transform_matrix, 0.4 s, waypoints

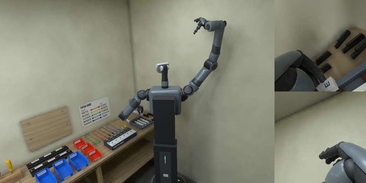R 186 -266 1941, 73 54 -42, 57 -14 81, 96, tips 17 -13 122, 29 106 123, 6 107 125, -18 107 121. L 452 353 968, 4 -1 -100, -85 53 -4, 16, tips 16 -28 123, 25 -61 125, 6 -62 124, -13 -41 58. Base. Camera -1454 -131 1916, 92 24 -32, 23 -97 -8
right matrix: -0.376 0.571 0.729 0.186 0.829 -0.144 0.540 -0.266 0.413 0.808 -0.420 1.941; gripper: 0.096; thumb: 0.017 -0.013 0.122; index: 0.029 0.106 0.123; middle: 0.006 0.107 0.125; ring: -0.018 0.107 0.121
left matrix: -0.530 -0.847 0.040 0.452 -0.848 0.530 -0.005 0.353 -0.017 -0.036 -0.999 0.968; gripper: 0.016; thumb: 0.016 -0.028 0.123; index: 0.025 -0.061 0.125; middle: 0.006 -0.062 0.124; ring: -0.013 -0.041 0.058
base: 0.000 0.000 0.000

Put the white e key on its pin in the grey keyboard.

right matrix: -0.376 0.572 0.729 0.187 0.829 -0.143 0.540 -0.266 0.413 0.808 -0.420 1.941
left matrix: -0.546 -0.837 0.040 0.362 -0.837 0.547 -0.005 0.319 -0.018 -0.037 -0.999 0.965; gripper: 0.001; thumb: 0.020 -0.057 0.113; index: 0.024 -0.045 0.119; middle: 0.006 -0.048 0.118; ring: -0.013 -0.042 0.057
